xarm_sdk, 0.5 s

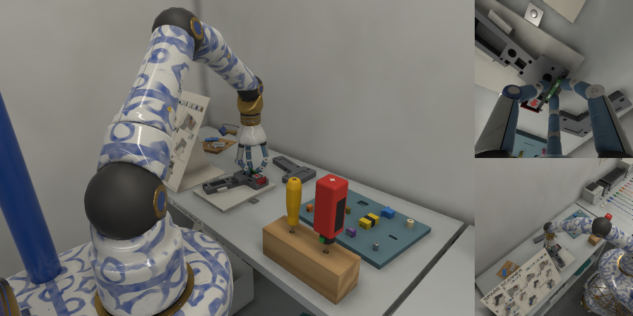R 535 268 845, -1 1 -100, 100 0 -1, 22, tips 0 -17 146, 18 10 146, -16 10 147. Base. Camera -70 -424 1303, 57 71 -42, 77 -64 -5
arm.set_servo_cartesian([535.0, 268.0, 845.1, -179.7, -0.7, 90.1])
arm.set_gripper_position(130)
arm.move_thumb(0.0, -17.2, 146.2)
arm.move_index(17.8, 9.6, 146.2)
arm.move_middle(-16.4, 9.9, 146.6)
base.move(0.0, 0.0, 0.0)

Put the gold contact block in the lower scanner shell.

arm.set_servo_cartesian([543.5, 212.8, 876.7, -179.7, -0.2, 89.1])
arm.set_gripper_position(132)
arm.move_thumb(0.0, -18.8, 147.2)
arm.move_index(15.1, 9.8, 147.0)
arm.move_middle(-17.0, 9.3, 146.7)
